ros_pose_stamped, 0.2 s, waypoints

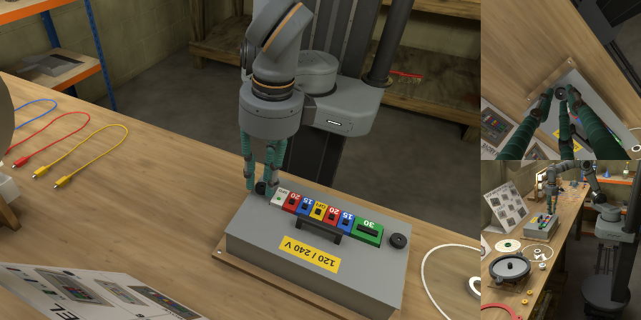R 505 46 945, 1 0 -100, -100 0 -1, 31. Camera 933 198 1401, -68 -32 -66, -45 89 3
pose: {position: {x: 0.5051, y: 0.0457, z: 0.9453}, orientation: {x: -0.705, y: 0.709, z: -0.001, w: 0.003}}
gripper: {position: 0.0307}

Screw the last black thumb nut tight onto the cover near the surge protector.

pose: {position: {x: 0.5050, y: 0.0457, z: 0.9453}, orientation: {x: -0.854, y: 0.521, z: -0.001, w: 0.003}}
